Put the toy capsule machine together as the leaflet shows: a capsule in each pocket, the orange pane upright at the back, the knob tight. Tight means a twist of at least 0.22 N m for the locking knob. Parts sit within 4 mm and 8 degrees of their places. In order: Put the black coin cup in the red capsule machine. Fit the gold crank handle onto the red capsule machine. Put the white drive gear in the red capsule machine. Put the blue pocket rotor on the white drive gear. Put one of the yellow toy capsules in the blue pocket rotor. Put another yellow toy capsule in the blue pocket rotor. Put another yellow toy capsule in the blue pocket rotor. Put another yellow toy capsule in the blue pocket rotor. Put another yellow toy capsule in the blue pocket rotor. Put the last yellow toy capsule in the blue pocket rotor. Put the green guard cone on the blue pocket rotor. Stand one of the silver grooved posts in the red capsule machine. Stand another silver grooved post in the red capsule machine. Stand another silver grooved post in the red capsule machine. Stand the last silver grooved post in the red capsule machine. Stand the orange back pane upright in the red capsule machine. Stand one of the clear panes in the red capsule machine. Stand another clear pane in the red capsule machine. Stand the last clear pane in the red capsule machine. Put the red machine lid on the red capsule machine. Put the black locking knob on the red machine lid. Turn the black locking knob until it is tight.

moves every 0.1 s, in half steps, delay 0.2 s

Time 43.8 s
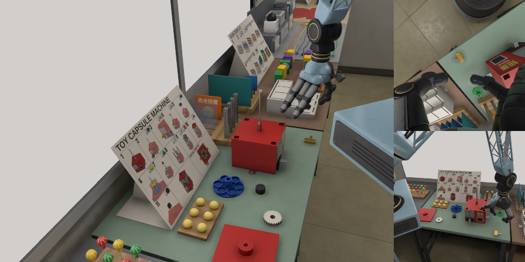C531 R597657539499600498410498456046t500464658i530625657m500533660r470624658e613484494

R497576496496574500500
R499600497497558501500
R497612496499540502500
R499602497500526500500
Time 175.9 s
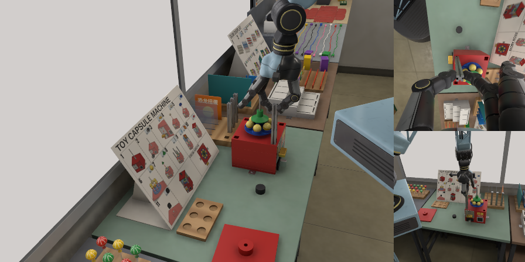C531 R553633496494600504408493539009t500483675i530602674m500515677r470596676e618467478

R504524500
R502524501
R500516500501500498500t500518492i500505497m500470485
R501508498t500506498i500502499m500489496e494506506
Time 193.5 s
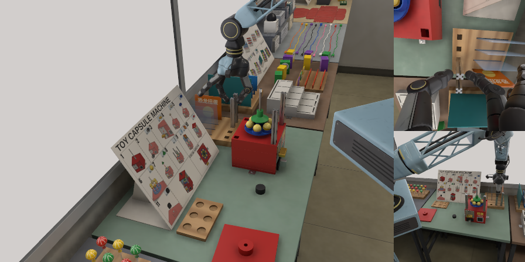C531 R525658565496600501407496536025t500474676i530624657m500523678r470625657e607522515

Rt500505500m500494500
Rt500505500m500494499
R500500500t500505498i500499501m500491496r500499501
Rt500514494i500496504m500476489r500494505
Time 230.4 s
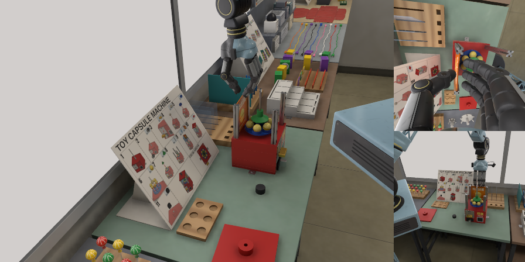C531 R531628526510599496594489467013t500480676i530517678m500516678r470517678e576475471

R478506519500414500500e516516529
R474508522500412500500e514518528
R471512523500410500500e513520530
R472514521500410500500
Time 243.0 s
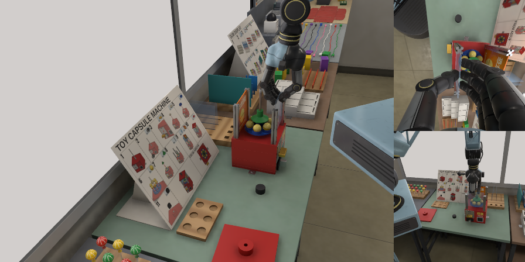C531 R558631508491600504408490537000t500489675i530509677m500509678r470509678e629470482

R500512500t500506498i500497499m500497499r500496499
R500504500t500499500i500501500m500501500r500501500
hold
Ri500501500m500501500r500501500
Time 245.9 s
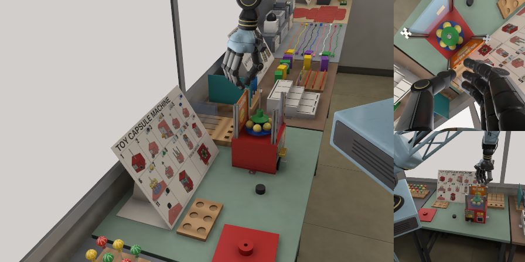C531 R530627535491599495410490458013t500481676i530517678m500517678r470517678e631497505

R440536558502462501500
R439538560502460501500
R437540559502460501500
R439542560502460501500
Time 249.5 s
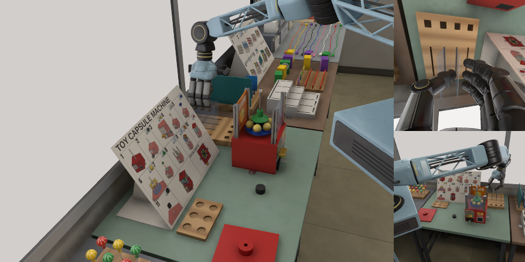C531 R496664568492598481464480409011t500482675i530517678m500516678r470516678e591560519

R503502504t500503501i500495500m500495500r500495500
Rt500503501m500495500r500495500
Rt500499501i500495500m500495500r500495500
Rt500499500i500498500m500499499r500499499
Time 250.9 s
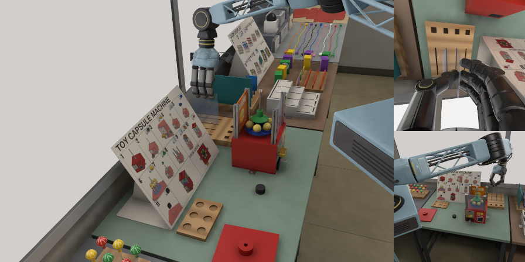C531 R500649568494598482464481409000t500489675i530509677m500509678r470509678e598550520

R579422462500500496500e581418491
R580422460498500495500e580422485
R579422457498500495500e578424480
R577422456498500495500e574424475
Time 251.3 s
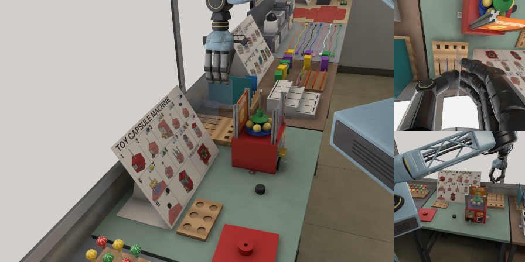C531 R515633561496599484463484408000t500489675i530509677m500509678r470509678e615532519

R576424451498500495500e571424469
R573424447498502495500e566424464
R569424443499502493500e562424459
R564426435e558426454
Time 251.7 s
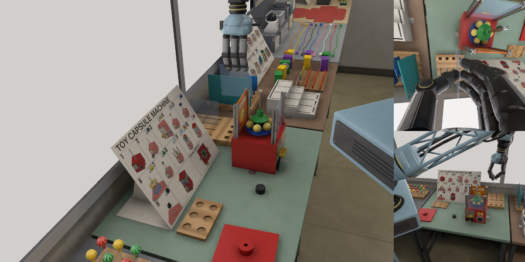C531 R531617553500599485463486408000t500489675i530509677m500509678r470509678e631515514

R557430427498500495500e554428450
R552440424501500494500e546434450
R537472438e530456467
R524506458497500496500
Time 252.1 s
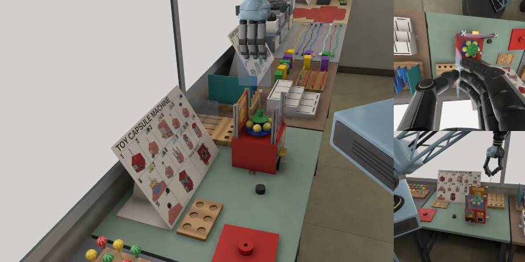C531 R545603540503599486461488408000t500489675i530509677m500509678r470509678e644499505

R510516483
R503508495
hold
hold
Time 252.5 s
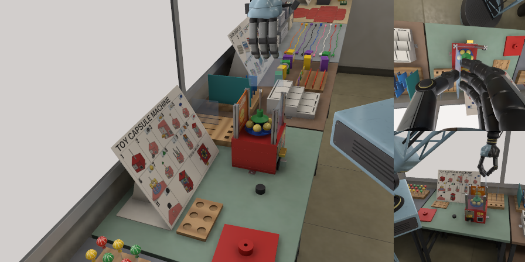C531 R551601531505599487461490409000t500489675i530509677m500509678r470509678e648493500

hold
hold
hold
R502514501
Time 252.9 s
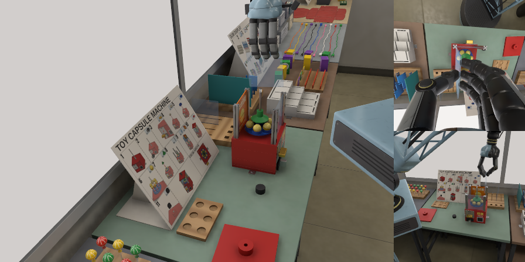C531 R551601530505599486461489409000t500489675i530509677m500509678r470509678e648494500

R503526502500498500500
R498522503
R493506505
R494500506
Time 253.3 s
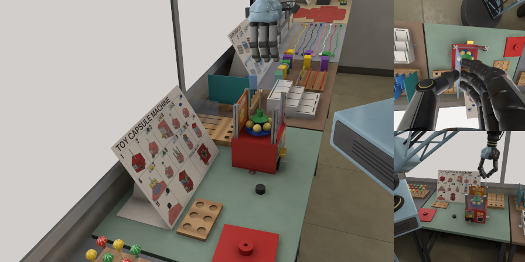C531 R551604531506599486462489408000t500489675i530509677m500509678r470509678e648495501

R500500509
R500502509501500503500
R497502505502500505500
R504506497504500509500
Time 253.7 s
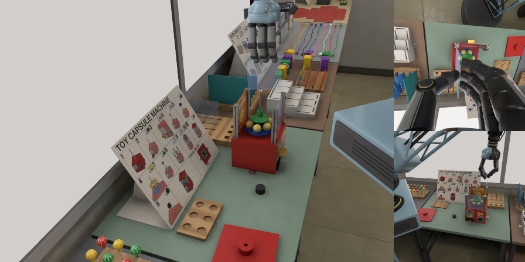C531 R550604532505599486462489408000t500489675i530509677m500509678r470509678e647496502

R514508492507500516500
R519506490507500513500
R518502492
R507504492501500503500
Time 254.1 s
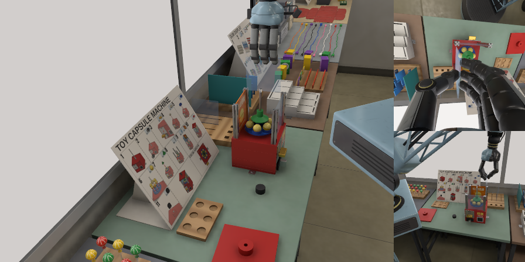C531 R551606532498599489463489408000t500489675i530509677m500509678r470509678e652496501

R499504490
R500504491
R500504496e502508505
R501508503
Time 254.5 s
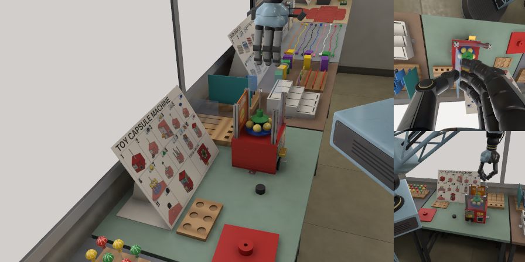C531 R553607530496599490463489408000t500489675i530509677m500509678r470509678e656495499

R503510506
hold
R500502500
hold
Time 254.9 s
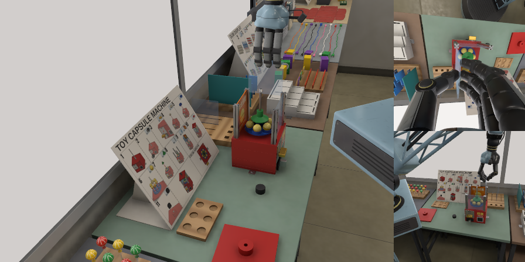C531 R553608531496599490463489408000t500489675i530509677m500509678r470509678e656496500

hold
R502522501
R502546501
R500566500
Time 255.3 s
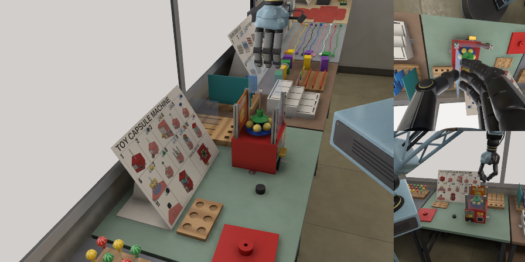C531 R553609531496599490463489408000t500489675i530509677m500509678r470509678e656496500

R498570499e491538525
R500572500500500500500
R502570501
R502556501
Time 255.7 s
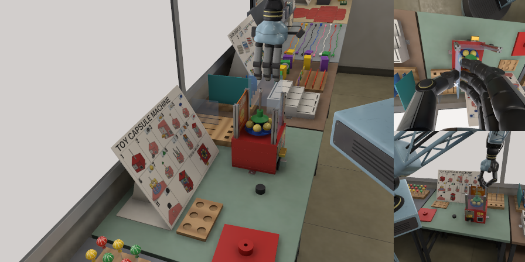C531 R553622530496599490463489408000t500489675i530509677m500509678r470509678e654502504

R501540498
R500528500
R500522500t500518491i500491496m500489495r500490496
R500512500t500506498i500497499m500496499r500497499
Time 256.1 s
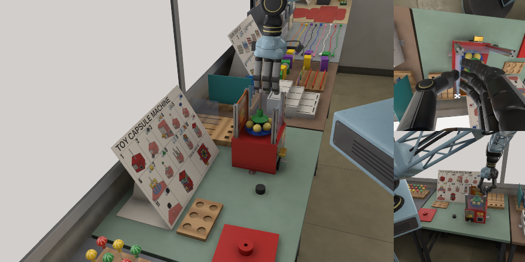C531 R553633531496599489463489408000t500489675i530509677m500509678r470509678e652508508

Rt500499500i500501500m500501500r500501500
hold
R500500500i500501500r500501500
Rt500500499m500501499
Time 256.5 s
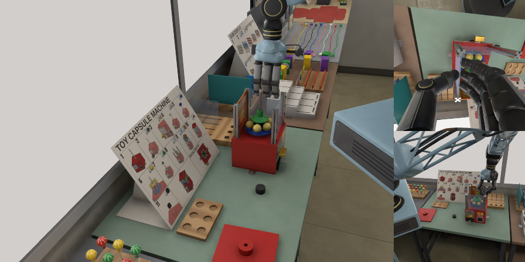C531 R553635531496599490463489408000t500487676i530511678m500510679r470510678e652509509

Rt500498499i500503499m500503499r500503499
Rt500494500i500506500m500507500r500507500
Rt500493500i500505500m500506500r500506500
Rt500495501
Rm500501500
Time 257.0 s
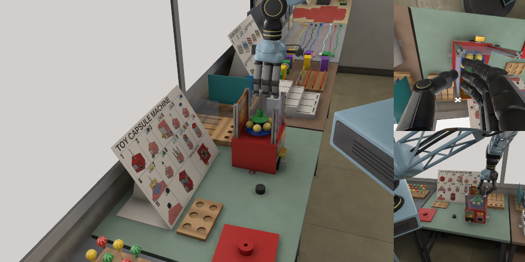C531 R553635531496599490463489408008t500484675i530515677m500515678r470515678e652509509

hold
hold
Rt500501500
R500484500e506498497
R500458500e513484489
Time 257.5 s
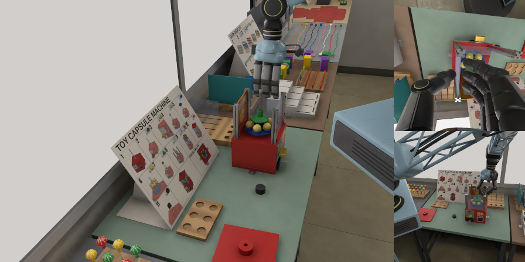C531 R553635531496599490463489408014t500480676i530517678m500517678r470517678e652509509

R493440508
R477442524497500501500
R454464545
R436496565496500500500
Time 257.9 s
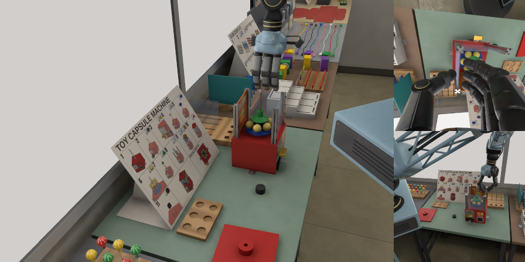C531 R552626532496599490463489408013t500481676i530517678m500517678r470517678e653506507

R426520575497500501500e433562542
R425532577497500501500
R426536578497500501500
R426538575499500502500
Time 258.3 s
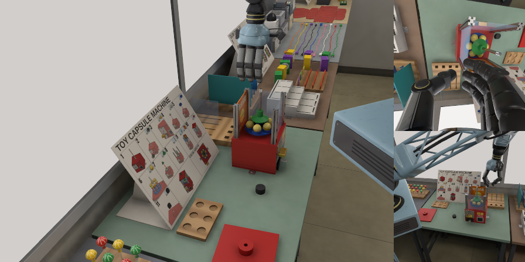C531 R539626545495599487463486408013t500481676i530517678m500517678r470517678e643513512

R426542575499500502500e418574527
R428546574e416580524
R428548574501500503500
R428550572501498503500
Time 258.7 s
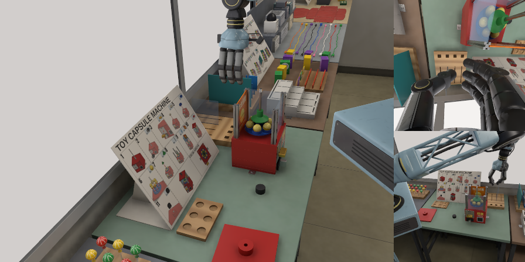C531 R524633560495598484463483409013t500481676i530517678m500517678r470517678e626527519

R430552566
R435554562500500500500
R443556553
R456558537501500503500
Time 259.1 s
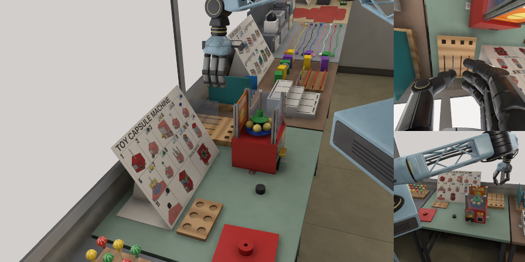C531 R509643574494598482464481409013t500481676i530517678m500517678r470517678e606544521

R469552522
R487532511
hold
hold
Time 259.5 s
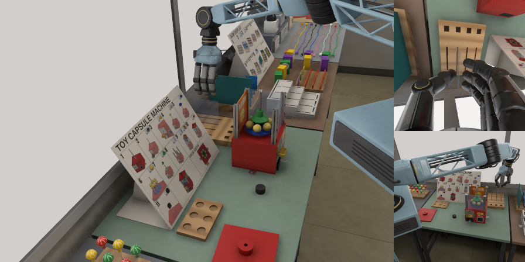C531 R501654581493598480464479409013t500481676i530517678m500517678r470517678e589559518

hold
hold
R495514493
R493528487
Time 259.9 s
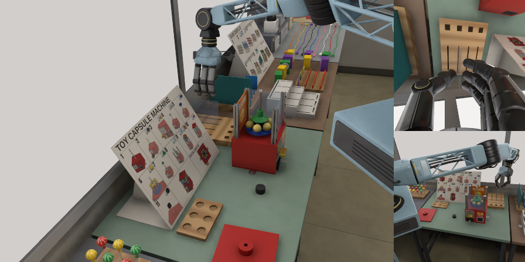C531 R501655581493598481464480409013t500481676i530517678m500517678r470517678e589560518

R495536488
R498530495
R499526497e499522502
R499524497
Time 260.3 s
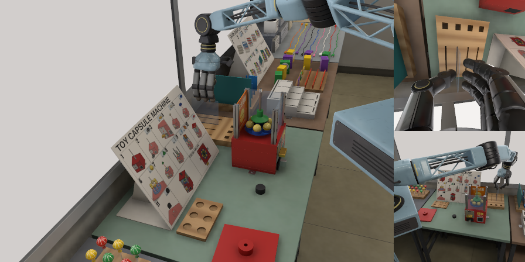C531 R500660579493598481464480409013t500481676i530517678m500517678r470517678e588562518

R500518500
R500506500
hold
Rt500501500i500499500m500499500r500498500
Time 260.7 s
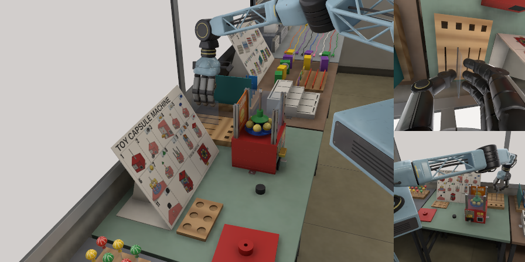C531 R500664579493598481464480409013t500481676i530517678m500517678r470517678e588565518

Rt500504500i500496500m500496500r500495500
Rr500495500
Rt500504500i500496500m500495500r500495500
Rt500504500i500496500m500495500r500495500
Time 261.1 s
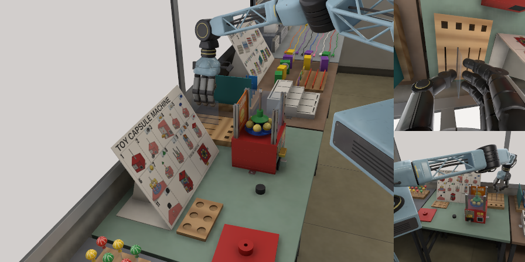C531 R500664579493598481464480409009t500483676i530515678m500515678r470515678e588565518

Rt500504500i500496500m500495500r500495500
Rt500504500i500496500m500495500r500495500
Rt500499500i500495500m500499500r500500499
Rt500509496i500496498m500496498r500494497
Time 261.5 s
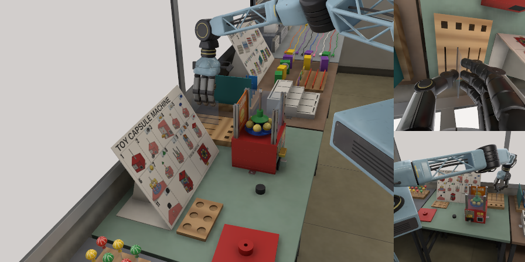C531 R500664579493598481465480409000t500487676i530511678m500510678r470510679e588565518

Rt500518491i500492496m500491496r500489495
Rt500526486i500488494m500487494r500485494
Rt500524487r500486494
Ri500488494m500487494r500486494
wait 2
R501478503
R503456502501502498500
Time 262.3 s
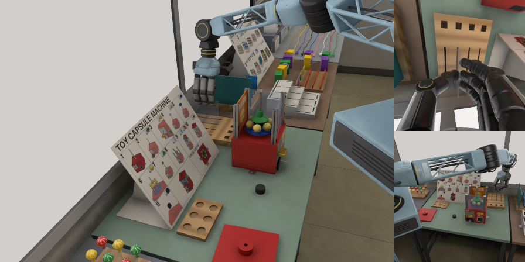C531 R500664579492598481465480409000t500489675i530509677m500509678r470509678e588565518

R508440493501514498500
R512440479499526497500
R520434465499542497500e572424511
R526430450499554497500
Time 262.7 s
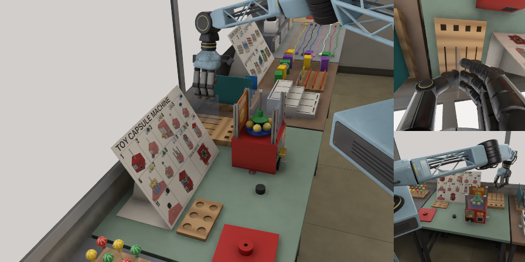C531 R501656578492598483459481411000t500489675i530509677m500509678r470509678e590560519

R532426440498562499500
R532426435498564499500
R531428433498564499500
R531428433497562498500
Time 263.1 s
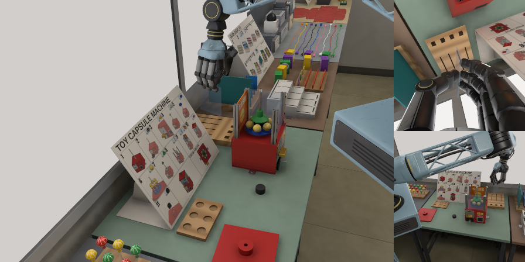C531 R506642568488598487428482433000t500489675i530509677m500509678r470509678e606541520

R532428431497564498500e549394466
R531428433497564498500e540394458
R529428432497564498500
R531428433495564497500
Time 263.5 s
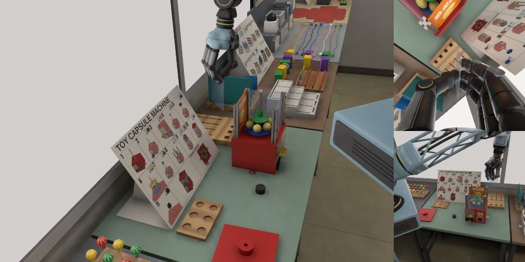C531 R513628554485599494406484472000t500489675i530509677m500509678r470509678e618517515

R531430433495564497500
R530430434496562500500
R530432434496562500500e509400423
R529434436497564498500e504406420
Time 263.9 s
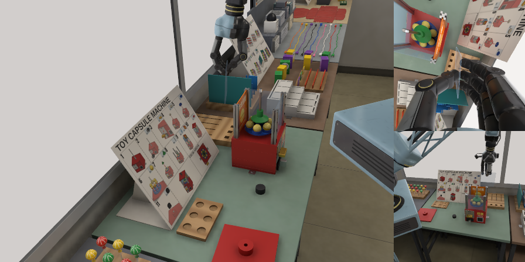C531 R519614541485599499403485517000t500489675i530509677m500509678r470509678e622494502

R526440437497564498500
R525444439496562500500
R527450440496562500500
R527454444496564500500
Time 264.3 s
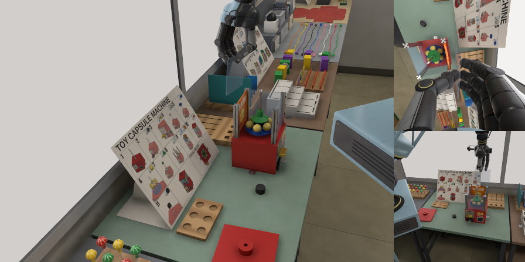C531 R525601528486599505420486558000t500489675i530509677m500509678r470509678e623473485

R524462445496564500500
R523468447496562500500
R523476451496562500500e485458425
R521482454497564501500e484466431
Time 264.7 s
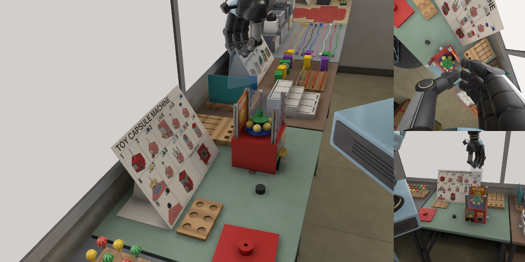C531 R531593516488599508454487588000t500489675i530509677m500509678r470509678e621458466

R518494460497564501500
R516506463497562501500
R513524468497562501500
R511540476499562502500
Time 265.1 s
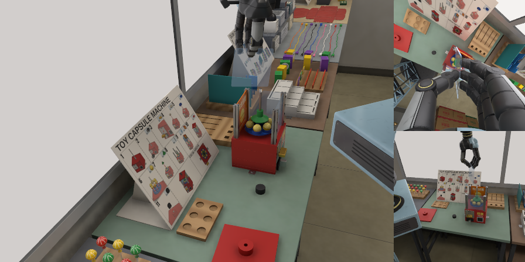C531 R535590507492599512497488599000t500489675i530509677m500509678r470509678e617451451

R506550485499548502500
R502552492499532502500
R501536498500516500500
hold
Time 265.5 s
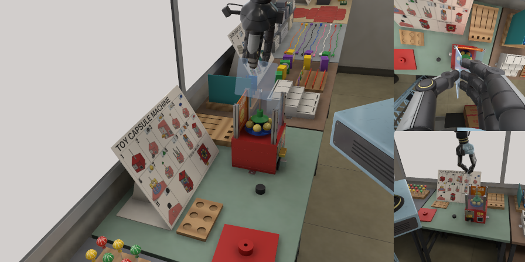C531 R537598503495599513535489593000t500489675i530509677m500509678r470509678e611450448

hold
hold
hold
hold
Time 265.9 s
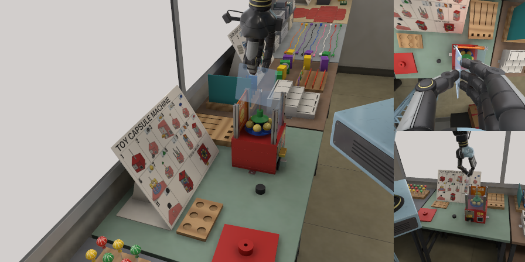C531 R537602503496599514539489591000t500489675i530509677m500509678r470509678e608451450

hold
R503514499501500498500
R504526500501498498500e492510518
R505522498501498498500e496508516
R506508497
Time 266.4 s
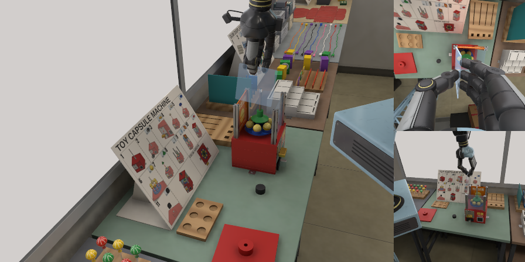C531 R538602503496599514539489591000t500489675i530509677m500509678r470509678e608451450

R505500491
R501500489
R503502490499500497500
R506504494498500495500
